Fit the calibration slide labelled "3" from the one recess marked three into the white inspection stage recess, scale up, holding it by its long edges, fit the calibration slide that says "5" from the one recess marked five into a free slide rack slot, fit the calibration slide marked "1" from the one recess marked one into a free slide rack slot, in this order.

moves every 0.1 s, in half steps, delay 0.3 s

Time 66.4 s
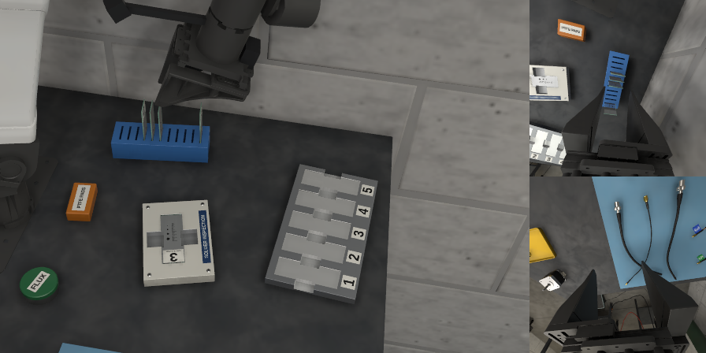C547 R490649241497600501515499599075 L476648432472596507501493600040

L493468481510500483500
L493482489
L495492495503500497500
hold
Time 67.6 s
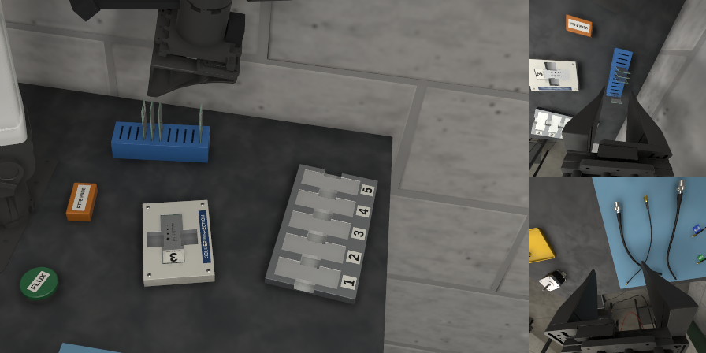C547 R490649241497600501515499599075 L476640427486598515500485599040

hold
hold
hold
hold
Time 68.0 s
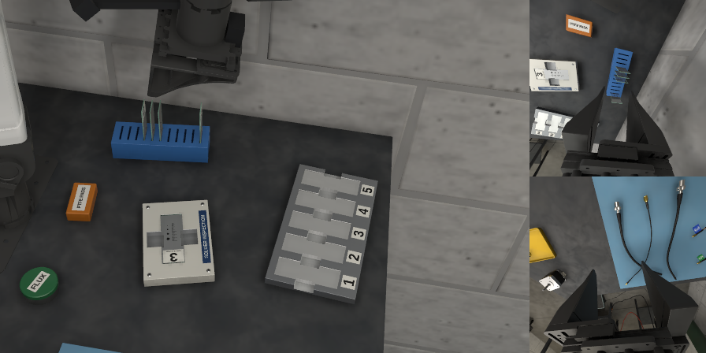C547 R490649241497600501515499599075 L476640427486598515500485599040

done
